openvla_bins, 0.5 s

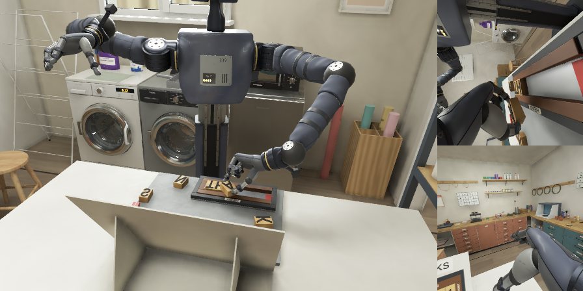R -388 -213 836, 24 91 -35, -75 -6 -66, 96, tips 15 -12 123, 21 106 124, 4 106 125, -13 107 122, -28 104 102. L 36 124 969, -69 72 -2, 47 44 -76, 29, tips 15 -16 124, 16 -76 125, 7 -45 63, -10 -42 56, -22 -42 51. Base. Camera 627, 3 -89 -45

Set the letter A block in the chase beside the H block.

128 128 128 128 128 128 255 128 128 128 128 128 128 128 128 128 128 128 128 128 128 128 134 122 148 126 194 162 36 128 128 128 128 128 128 128 128 128 128 128 128 128 128 128 128 128 128
